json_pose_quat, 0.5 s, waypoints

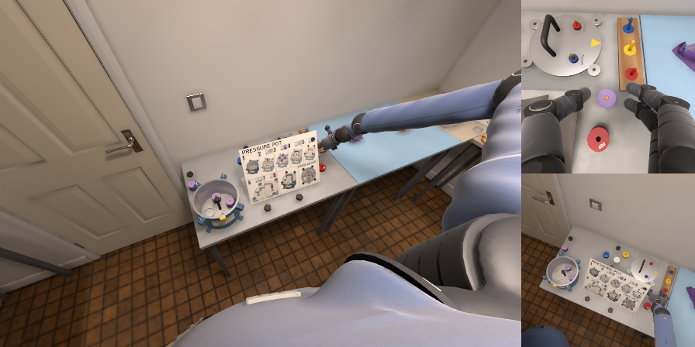R 826 -644 100, 55 1 -83, 2 -100 0, 58, tips 0 -41 176, 15 39 178, -15 39 177. Base. Head -19 50. Camera 129 -36 900, 60 -20 -77, -33 -95 0
{"arm": {"position": [0.826, -0.644, 0.100], "rotation": [0.005, -0.957, -0.010, -0.290], "gripper": 0.058, "thumb": [0.000, -0.041, 0.176], "index": [0.015, 0.039, 0.178], "middle": [-0.015, 0.039, 0.177]}, "base": [0.000, 0.000, 0.000], "head": [-0.331, 0.878]}

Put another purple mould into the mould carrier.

{"arm": {"position": [0.825, -0.643, 0.042], "rotation": [0.005, -0.957, -0.009, -0.289], "index": [0.015, 0.040, 0.178], "middle": [-0.015, 0.039, 0.178]}, "head": [-0.330, 0.878]}
